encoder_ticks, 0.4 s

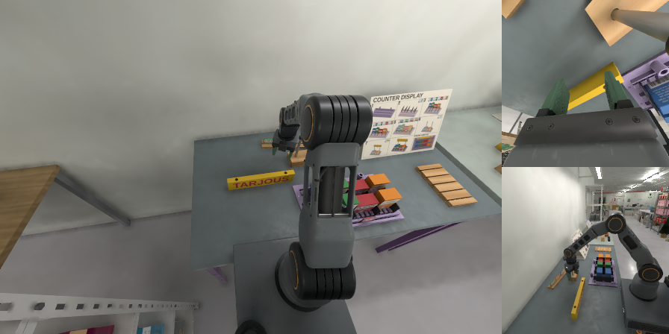R joints 6 32 99 1 50 21, 528 -49 117, -1 1 -100, -47 -88 -1, 59. Torso joints 549. Base. Camera 14 157 709, 61 -8 -79, -13 -99 0
2120,2413,3176,2060,2612,2291,59,549,0,0,2048

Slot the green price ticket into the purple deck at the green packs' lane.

2080,2634,2824,2048,2699,2160,59,549,0,0,2048
